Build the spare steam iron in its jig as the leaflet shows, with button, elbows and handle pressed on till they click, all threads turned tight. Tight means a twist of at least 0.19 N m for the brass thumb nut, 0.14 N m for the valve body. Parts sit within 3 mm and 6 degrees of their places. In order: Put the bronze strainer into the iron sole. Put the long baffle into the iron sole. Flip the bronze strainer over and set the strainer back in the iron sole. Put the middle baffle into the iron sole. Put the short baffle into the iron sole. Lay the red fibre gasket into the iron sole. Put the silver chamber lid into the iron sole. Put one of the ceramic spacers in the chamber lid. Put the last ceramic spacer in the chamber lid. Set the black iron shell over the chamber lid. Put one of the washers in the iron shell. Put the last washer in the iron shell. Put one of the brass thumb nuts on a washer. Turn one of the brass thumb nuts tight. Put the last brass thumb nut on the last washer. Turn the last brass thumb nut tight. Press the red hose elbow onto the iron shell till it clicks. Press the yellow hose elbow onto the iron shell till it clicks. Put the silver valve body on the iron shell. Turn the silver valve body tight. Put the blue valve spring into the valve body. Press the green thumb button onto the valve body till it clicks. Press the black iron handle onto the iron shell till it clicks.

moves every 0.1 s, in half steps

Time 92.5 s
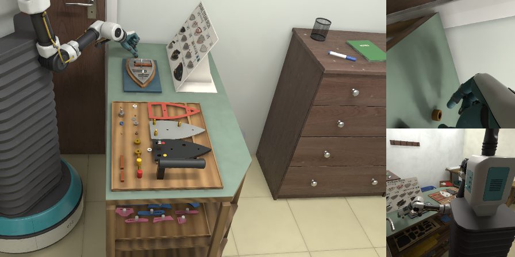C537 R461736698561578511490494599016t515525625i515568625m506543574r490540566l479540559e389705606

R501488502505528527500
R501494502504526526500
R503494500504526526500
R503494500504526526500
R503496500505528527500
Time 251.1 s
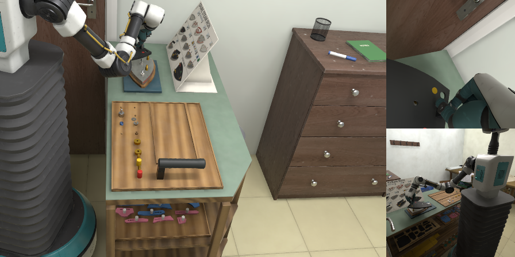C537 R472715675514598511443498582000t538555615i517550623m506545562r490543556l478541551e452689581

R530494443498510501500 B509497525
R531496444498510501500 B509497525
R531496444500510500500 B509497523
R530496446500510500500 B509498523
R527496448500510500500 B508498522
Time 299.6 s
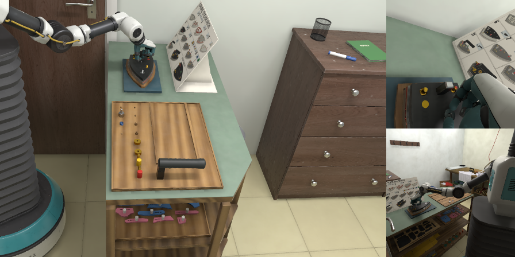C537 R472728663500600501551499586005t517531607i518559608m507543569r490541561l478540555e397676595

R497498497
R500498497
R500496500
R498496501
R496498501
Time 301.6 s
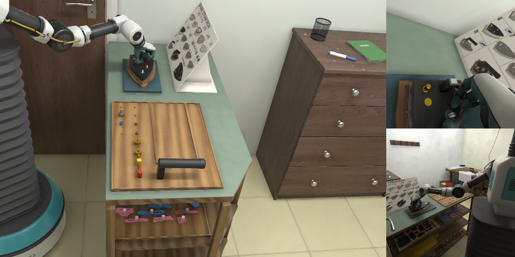C537 R472731664500600501551499586013t517526607i518565607m507543569r490541561l478540556e398675595

Rt499494500m500500504l501499503
Rt499496500i499505500m500500504r500500502
Rt500501500i500499500r500500503l500499502
Rt500503500i500497500m500500499r500500501l500500499
Ri500496500m500500497r499500498
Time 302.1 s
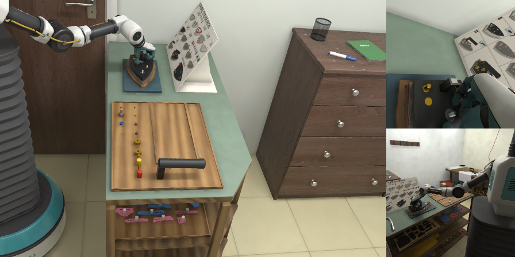C537 R472731663500600501551499586016t517525606i517568607m507543572r490541564l479539558e397675595

Rl501501498
Rt500502500m500500497r500500497l500501498
Ri500499500
R497496500t500502500r500501499l500500499
R497494500i500499500
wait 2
R497494500t501499501i500502501m500500505r500500503l500500503
hold
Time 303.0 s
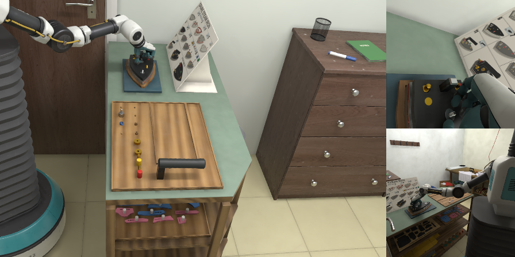C537 R472731663500600501551499586012t517528606i518566607m507543570r490541562l478540556e397675595

Rl500500502
Rt500499500r500500502l500500501
hold
R497494500r500499501
R497492500r500499501l501499501
hold
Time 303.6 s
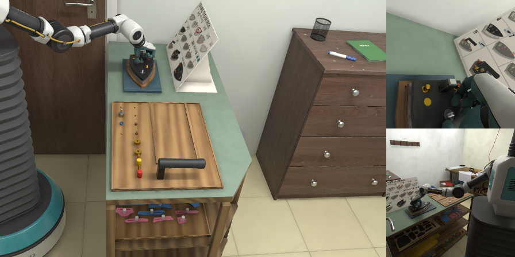C537 R472731663500600501551499586014t518526607i518567608m507543574r490540566l479539559e397675595

hold
hold
R497480500
R497460500
R497432500
R496416501
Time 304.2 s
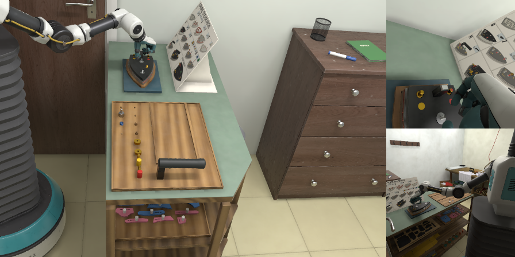C537 R472722663500600501551499586014t518526607i518567608m507543574r490540566l479539560e397676595

R497422500
R497444500498500501500
R497470500
hold
R497496500
hold
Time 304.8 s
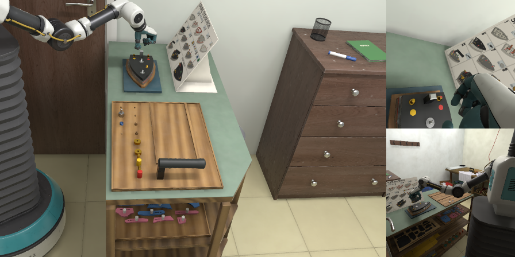C537 R472713663500600500551500586014t518526607i518567608m507543574r490540566l479539560e397674596

hold
R497496500t500499501i499502502m500500501
Rt500494509i499509511m499501510
Rt501481516i500523517m498514535
Rt498471515i504531513m499537547
Rt497473508i506523505m501557537
Rt499483501i506510500m502549515
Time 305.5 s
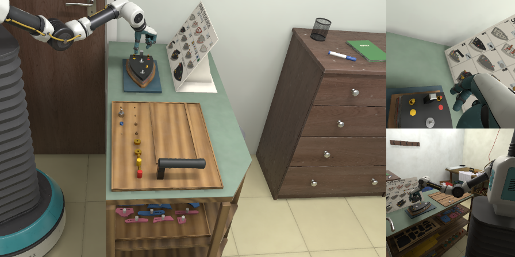C537 R472713663500600500551500586078t516497625i520601626m505579624r490540566l479539560e397674596

Rt499492499i504505499
Rt500495499
Rt499497499m500503499
R498496491500498500500t500512501i500487501m500489500
R499496474500496500500t500515501i500485501
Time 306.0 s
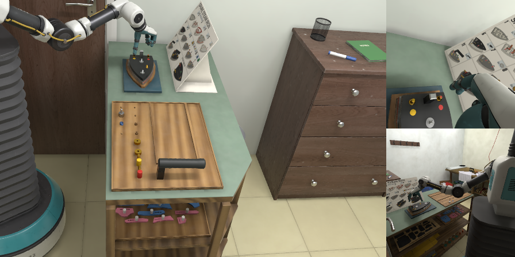C537 R472713663500600500551500586096t515489623i524605625m507606625r490540566l479539560e397674596

R501496446500492500500t500513500i500488500m500488500
R504496415500488500500t500510500i500490500m500488500
R505498395500484500500t499513500i500489500m500488500
R506498387500482500500t500514500i500489500m500488500
R506496387500482500500t500511500i500489500m500488500
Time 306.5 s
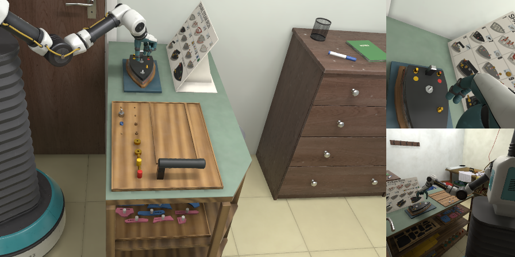C537 R474713642500600500542500591052t515514625i524580626m506582626r490540566l479539560e400684581

R506496387500482500500t500499500i500499500m500498500
R506498387500482500500t500502499i500497499m500498499r500500498l500501499
R508498386500482500500t500503500i500496500m500495500r499500500l500501500
R506496387498484501500t500504500m500495500r500500501
R508496386498484501500t500504500m500495500r500500501l500500501
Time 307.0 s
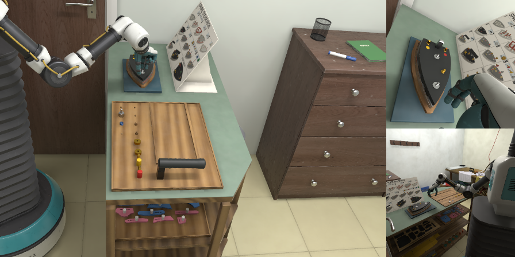C537 R476713614501600500528500596038t515520624i524572626m506573625r490540566l479540559e406689553

R505498385500482500500t500504499i500498499m500498499r500500499l500500499
R508496386500482500500t500501500i500499500m500499500r501500500l500499500
R506496387501482502500t500502500i500498500m500498500r500500499l501500499
R507496389501484502500t500502500r500500498l501500498
R506498387500484500500t500499500i500501500m500501500r500500501l500500501
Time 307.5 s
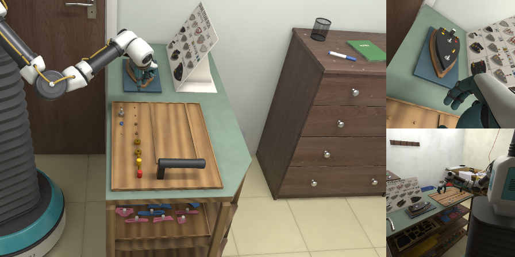C537 R478713585500600500513500599031t515524624i524570625m506570625r490540565l479539558e410681521

R506496387500482500500m500501500r500500501l500500501
R506496387500482500500
R506496387500482500500
R506498387498484501500
R507496389498484501500
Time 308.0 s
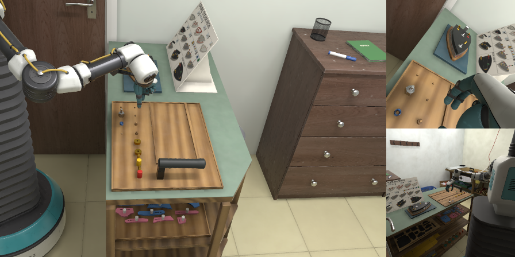C537 R480713557501600500498500600035t515522624i524571625m506571625r490540566l479539559e412661498

R507498391500484500500
R505502395500484500500
R503506414500486500500
R500510445
R498508476498494501500
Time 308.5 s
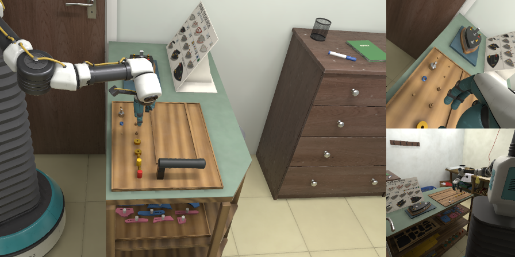C537 R482714533501600501486500599035t515522624i524571625m506571625r490540566l479539559e412650492

R496504493498498501500
hold
hold
hold
R497516503
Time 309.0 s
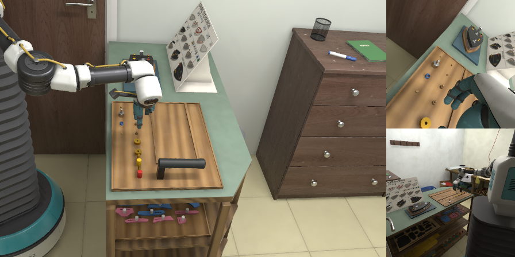C537 R482715532500600500485500599035t515522624i524571625m506571625r490540566l479539559e412651492

R495540504
R495570504
R497582503
R497578503
R497558503
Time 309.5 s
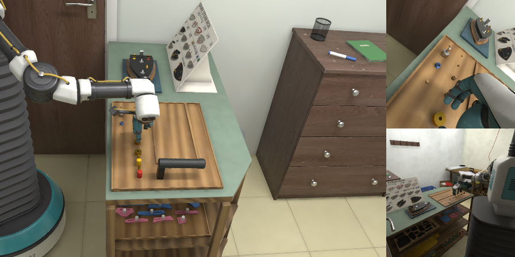C537 R482733533500600500485500599035t515522624i524571625m506571625r490540566l479539559e412664501

R496536501
R496518501
R496508501
R498504501
hold
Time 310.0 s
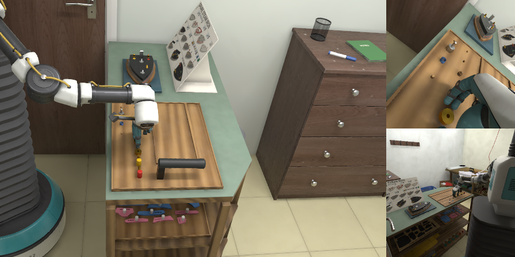C537 R481738533500600500485500599035t515522624i524571625m506571625r490540566l479539559e412668504

hold
hold
Rt500504500i500495500m500495500
hold
Rt500504500i500495500m500495500
Rt500504500i500495500m500495500
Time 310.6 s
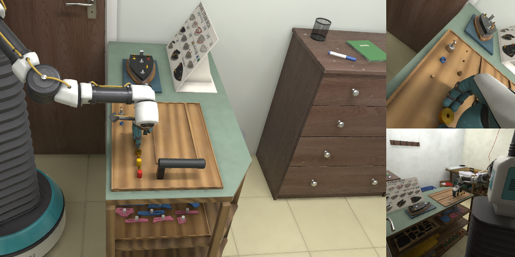C537 R482738533500600500485500599026t515526624i524567625m506566625r490540566l479539559e412668505

Ri500495500m500495500
Rt500503500i500494500m500495500
Rt500499500i500494500m500495500
Rt500503499i500498499m500499499
Rt501510498i499498499m500498499r500500498l500500499
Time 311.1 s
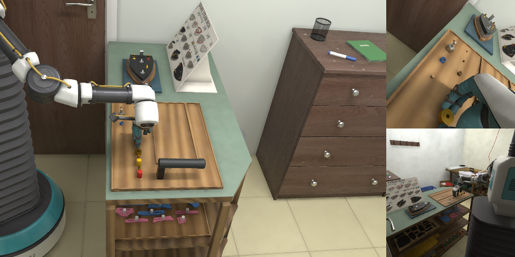C537 R482738533500600500485500599020t515526624i524560626m506561626r490540566l479539559e412668505

Rt501516496i499496498m500496498r500500497l500500497
Ri499494498m499495498r500500497l501500497
Rt501514496i499492497m499493497r500500497
Rr500500497l501501498
Rr500500497l500500498
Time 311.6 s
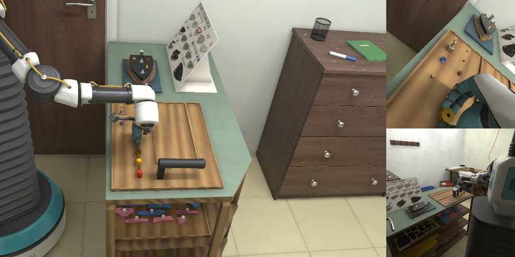C537 R482738533500600500485500599017t515529624i524561625m506561625r490540561l479540556e412668505

Rr500500497l500500498
Rr500501497l500500498
hold
R496494501r500501498l500501498
R496488501
